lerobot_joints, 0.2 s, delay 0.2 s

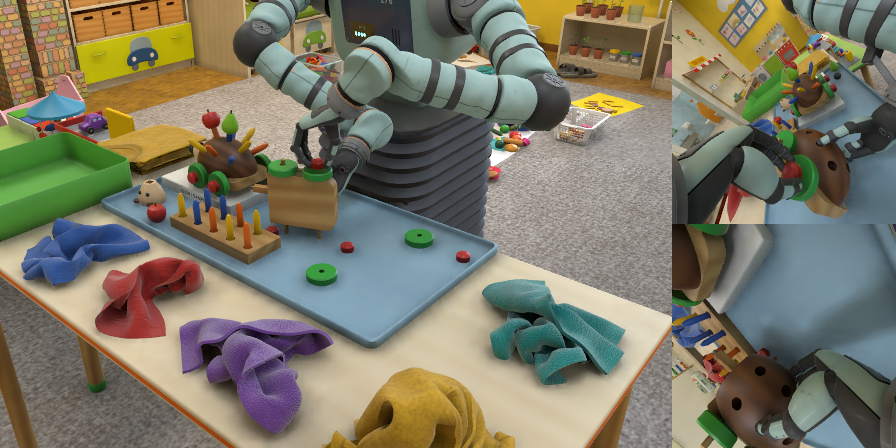R joints 92 -1 -106 89 50 -111 -20, 470 134 81, 97 15 21, 20 4 -98, 34, tips 12 7 104, 12 68 105, 5 38 53. L joints 52 60 -30 107 111 -84 7, 503 181 158, -3 -3 -100, -43 90 -1, 17, tips 13 -24 104, 20 -54 105, 5 -54 105. Torso joints 191. Base. Camera 1280 909 609, -66 -58 -47, -66 75 -1
{"right_j1.pos": 92.2, "right_j2.pos": -0.8, "right_j3.pos": -106.0, "right_j4.pos": 89.5, "right_j5.pos": 50.1, "right_j6.pos": -111.0, "right_j7.pos": -20.4, "right_grip.pos": 42, "right_thumb_x.pos": 12.5, "right_thumb_y.pos": 6.6, "right_thumb_z.pos": 104.4, "right_index_x.pos": 12.3, "right_index_y.pos": 68.0, "right_index_z.pos": 104.5, "right_middle_x.pos": 5.2, "right_middle_y.pos": 37.7, "right_middle_z.pos": 52.9, "left_j1.pos": 51.6, "left_j2.pos": 59.9, "left_j3.pos": -29.7, "left_j4.pos": 107.5, "left_j5.pos": 110.9, "left_j6.pos": -83.7, "left_j7.pos": 6.6, "left_grip.pos": 22, "left_thumb_x.pos": 13.1, "left_thumb_y.pos": -24.1, "left_thumb_z.pos": 104.4, "left_index_x.pos": 19.7, "left_index_y.pos": -54.4, "left_index_z.pos": 105.1, "left_middle_x.pos": 4.9, "left_middle_y.pos": -53.9, "left_middle_z.pos": 105.0, "t1.pos": 191.4, "forward.pos": 0.0, "left.pos": 0.0, "turn_left.pos": 0.0}

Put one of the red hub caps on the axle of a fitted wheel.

{"right_j1.pos": 92.2, "right_j2.pos": -0.8, "right_j3.pos": -106.0, "right_j4.pos": 89.4, "right_j5.pos": 50.0, "right_j6.pos": -111.0, "right_j7.pos": -20.4, "right_grip.pos": 24, "right_thumb_x.pos": 13.9, "right_thumb_y.pos": 36.5, "right_thumb_z.pos": 98.4, "right_index_x.pos": 14.8, "right_index_y.pos": 43.9, "right_index_z.pos": 100.7, "right_middle_x.pos": 5.2, "right_middle_y.pos": 37.7, "right_middle_z.pos": 52.9, "left_j1.pos": 51.6, "left_j2.pos": 59.9, "left_j3.pos": -29.8, "left_j4.pos": 107.4, "left_j5.pos": 110.8, "left_j6.pos": -83.7, "left_j7.pos": 6.5, "left_grip.pos": 25, "left_thumb_x.pos": 13.0, "left_thumb_y.pos": -22.2, "left_thumb_z.pos": 104.5, "left_index_x.pos": 19.9, "left_index_y.pos": -56.3, "left_index_z.pos": 105.4, "left_middle_x.pos": 4.9, "left_middle_y.pos": -55.7, "left_middle_z.pos": 105.3, "t1.pos": 191.4, "forward.pos": 0.0, "left.pos": 0.2, "turn_left.pos": 0.0}
